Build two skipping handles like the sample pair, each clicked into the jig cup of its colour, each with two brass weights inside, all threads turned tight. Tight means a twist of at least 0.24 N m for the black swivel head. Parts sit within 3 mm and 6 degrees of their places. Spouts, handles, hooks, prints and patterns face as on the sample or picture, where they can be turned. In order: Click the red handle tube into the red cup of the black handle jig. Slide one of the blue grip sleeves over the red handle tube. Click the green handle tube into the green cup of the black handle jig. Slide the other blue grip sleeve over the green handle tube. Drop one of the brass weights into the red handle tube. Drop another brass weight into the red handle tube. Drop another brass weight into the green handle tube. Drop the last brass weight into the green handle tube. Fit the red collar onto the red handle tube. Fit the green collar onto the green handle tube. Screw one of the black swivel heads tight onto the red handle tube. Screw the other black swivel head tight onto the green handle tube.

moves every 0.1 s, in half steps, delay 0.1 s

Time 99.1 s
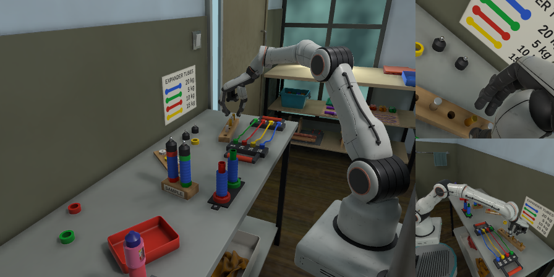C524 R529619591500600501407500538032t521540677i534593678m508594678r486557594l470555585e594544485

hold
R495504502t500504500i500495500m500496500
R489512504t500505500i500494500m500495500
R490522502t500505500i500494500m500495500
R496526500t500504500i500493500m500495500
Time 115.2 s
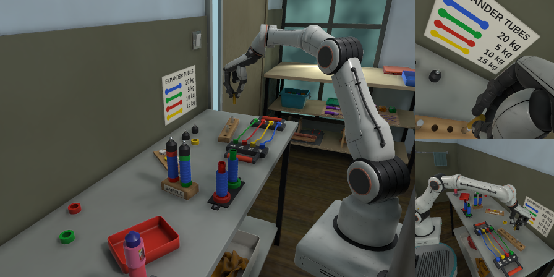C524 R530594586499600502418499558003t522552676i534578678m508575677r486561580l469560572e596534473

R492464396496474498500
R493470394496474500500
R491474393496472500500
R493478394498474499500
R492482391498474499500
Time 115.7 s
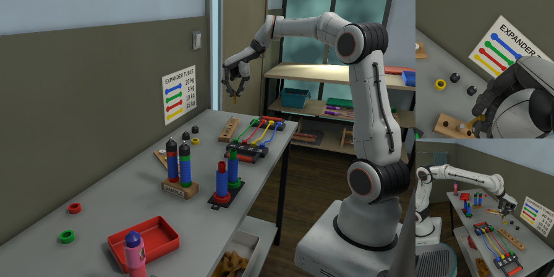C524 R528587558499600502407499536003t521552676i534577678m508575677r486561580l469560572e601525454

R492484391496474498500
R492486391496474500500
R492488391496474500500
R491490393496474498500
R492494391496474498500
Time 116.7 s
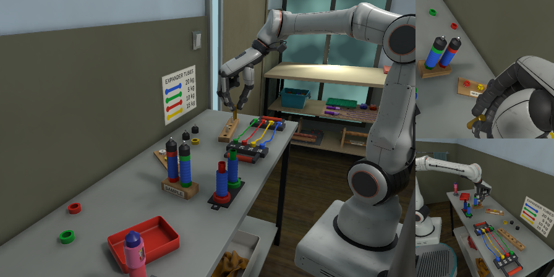C524 R523583499499600501401500489003t521552676i534577678m508575677r486561580l469560572e615520423

R493510394496480500500
R493514398496484500500
R493518409498490499500
R495522423498494499500
R497530448
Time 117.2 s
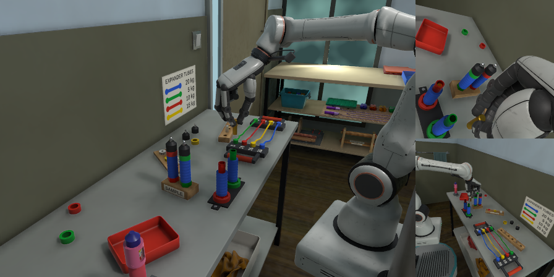C524 R521587474500600501403500477003t521552676i534577678m508575677r486561580l469560572e626522414

R498536471
R499532488
R501522498t500506498
Rt500507498
R502502501t499504499i499497499m500499500
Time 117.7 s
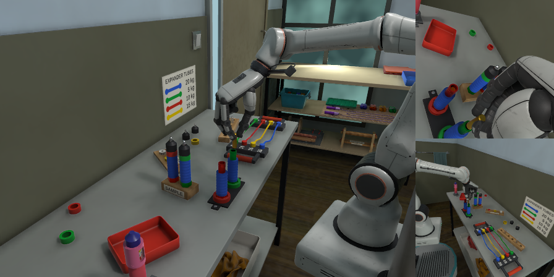C524 R521594470500600500403500476003t521552676i534577678m508575677r486561580l469560572e628522413

hold
Rl501499501
Rt500505499m500498499
hold
R501500503
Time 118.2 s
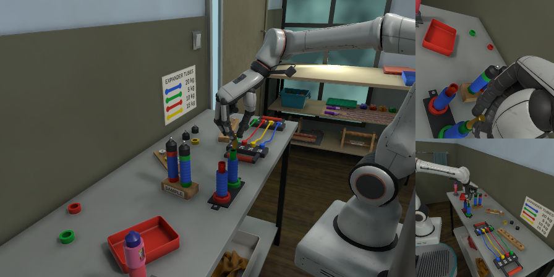C524 R521594470500600500403500476004t521552676i534578678m508576678r486561580l469559573e627522413

hold
hold
R500500500499500502500
R500502500
R500506500500500504500
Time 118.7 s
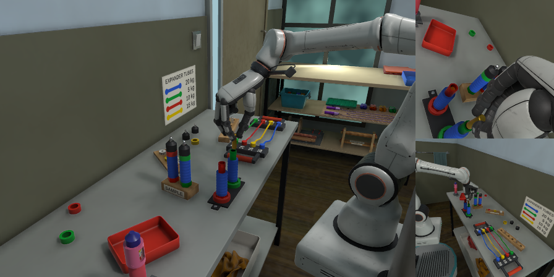C524 R520595470499600499403499476004t521552676i534578678m508576678r486561580l469559573e627522413

R500506500
R499504502
R497506501
R497510501
R499510502
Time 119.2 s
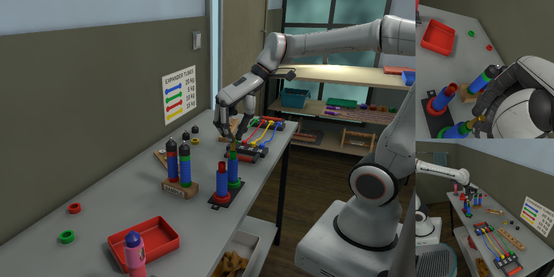C524 R520597470497600500403497476004t521552676i534578678m508576678r486561580l469559573e627522413

R502508501
Rt500506498i499496499
R502500501t501507498m500497499
Ri499495498m500496498
hold
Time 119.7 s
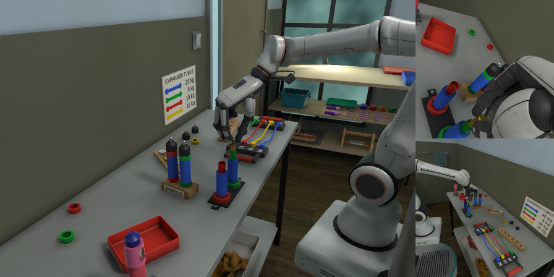C524 R520598471497600500403497476003t521552676i534577678m509576678r486561580l469559573e627522413

R500500500t500507498
R500508500m500497499
R503516499
R503520499
R502520501
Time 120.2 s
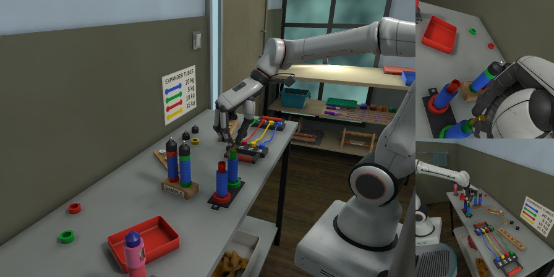C524 R520601470497600500403497476003t521552676i534577678m509575678r486561580l469559573e627522414

R502518501
R500512500
R500506500
hold
R502498501
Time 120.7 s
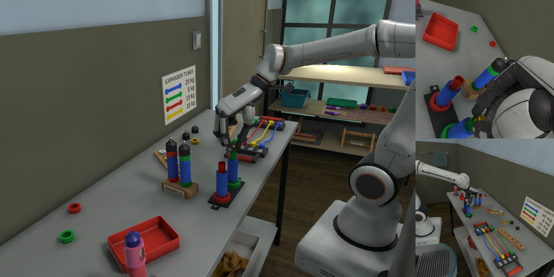C524 R520604470497600500403497476003t521552676i534577678m509575678r486561580l469559573e626522414

hold
Rt500506498i499497499m500498499
Rt500502500i500499500m500499500
Rt500499500i500501500m500501500
R500496500t500499500i500501500m500501500
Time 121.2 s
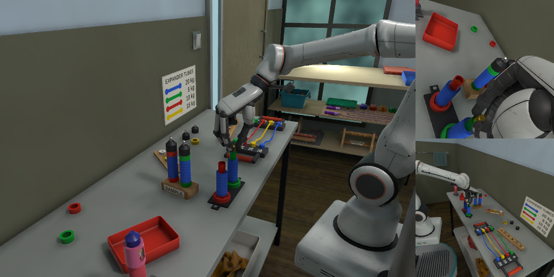C524 R520604471497600500403497476005t521551677i534578678m509576678r486561580l469559573e626522414

Rt500498500i500502500m500502500
R502498501t500498500i500502500m500503500
Rt500495500i500507500m500507500r500499502l500499502
Rt500496500m500508500r500500505l501498505
Rt500499500r500497508l500499504
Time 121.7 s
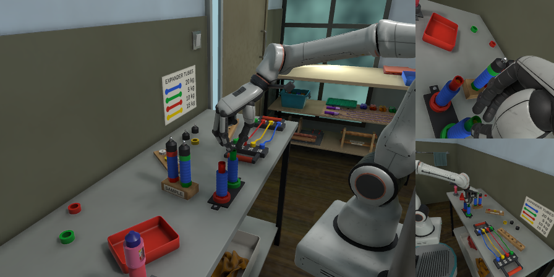C524 R520604471497600500403497476017t521546676i534585678m509583678r486561582l469558575e626522414

R500496500t501500500m500504500r500499504l501498507
R498484499t500495500i499506500m500507500r500496506l501499506
R495468498t500488500i499512500m500512500r500497505l501499505
R483452494503498503500t500488500i500512500m500512500
R467442492504498506500i500508500r500500503l501500502
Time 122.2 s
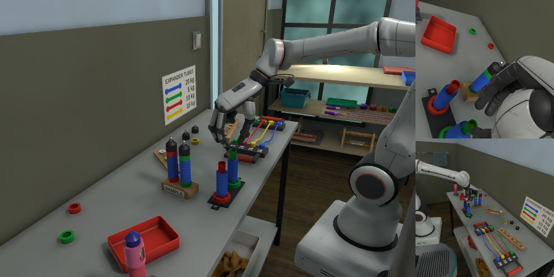C524 R518597470496600501403496476040t521536676i533597678m509597678r486556592l470556583e627522414

R446440484508496512500r500501502
R427444478510494518500
R417452474511494520500
R411462473514494524500
R406472471515492524500
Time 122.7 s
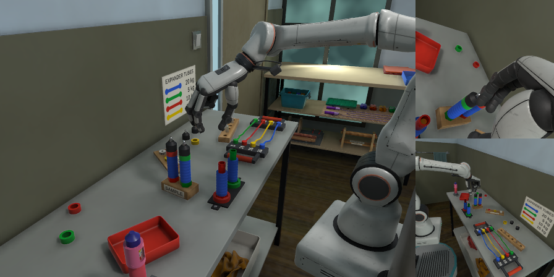C524 R497583465482598510406485470046t521533676i533600678m509600678r486557593l470556585e626521419

R406480471514492524500
R404486470513492525500
R404490470512492527500
R403498472512492527500
R405504473513492525500
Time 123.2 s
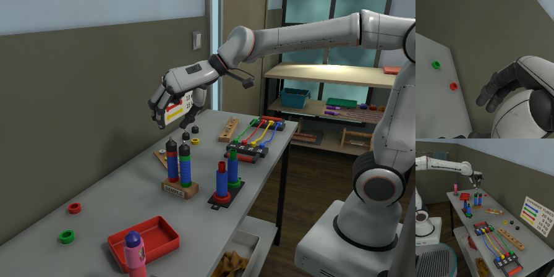C524 R469580457462590519413471461046t521533676i533600678m509600678r486557593l470556585e617520425

R405510473510492522500
R401512471510492518500
R400518473509494509500
R400522473508494501500
R402528474507492494500
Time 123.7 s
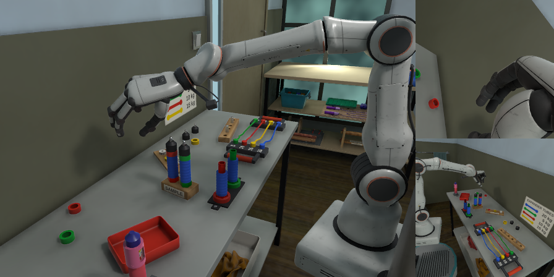C524 R439585449453585525418469452046t521533676i533600678m509600678r486557593l470556585e596521431

R401534475506492487500
R404542474507492485500
R409550474507492485500
R416560478507492485500
R423568481507492485500
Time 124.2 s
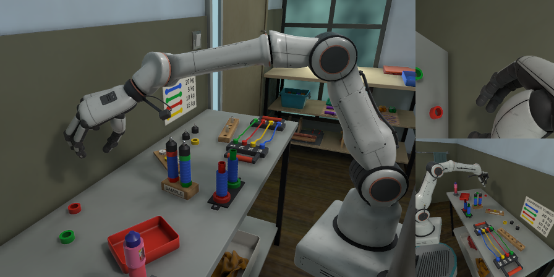C524 R416597443465590527418485445046t521533676i533600678m509600678r486557593l470556585e566533434

R433578483505492485500
R447584487504494486500
R462584492503494488500
R476576496500496489500
R487562499
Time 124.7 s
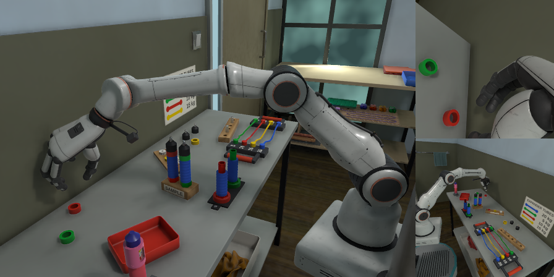C524 R403619440478593529420499440046t521533676i533600678m509600678r486557593l470556585e544552434

R496550498501498498500
R501536498
R500524500
R502510501
hold
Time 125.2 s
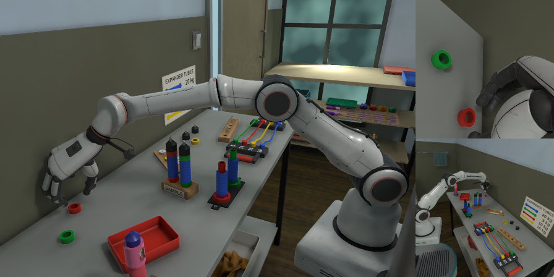C524 R402629440479593529420500439046t521533676i533600678m509600678r486557593l470556585e542555435

hold
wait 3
R504496500
hold
hold
hold
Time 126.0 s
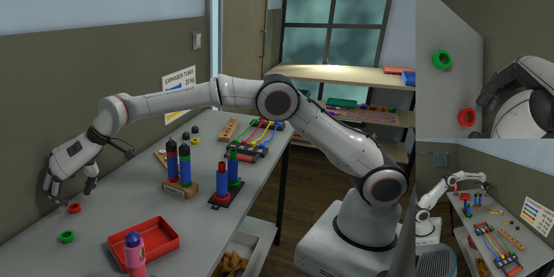C524 R402629440478593529420500439046t521533676i533600678m509600678r486557593l470556585e542555435

R497504497
R494510495
R494518495
R497522497
R501524498
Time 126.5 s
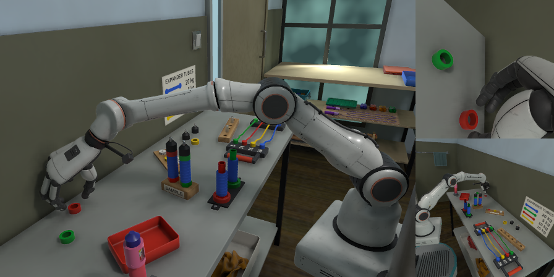C524 R401634439479593529420500440046t521533676i533600678m509600678r486557593l470556585e540557434

R503520499
R502510501
R502502501
R502498501
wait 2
R503498499t500505500i500495500m500495500
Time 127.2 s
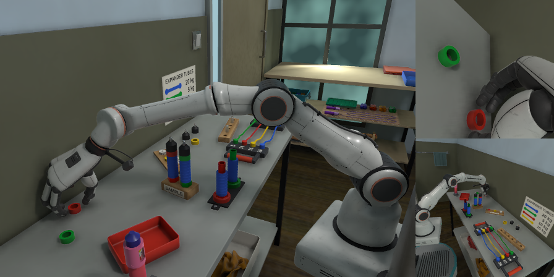C524 R400636439478593529420500439046t521533676i533600678m509600678r486557593l470556585e540558434

R503500499
Rt500505500i500495500m500495500
Rt500504500i500495500m500495500
Rt500503500i500495500m500495500
Rt500503500i500495500m500495500
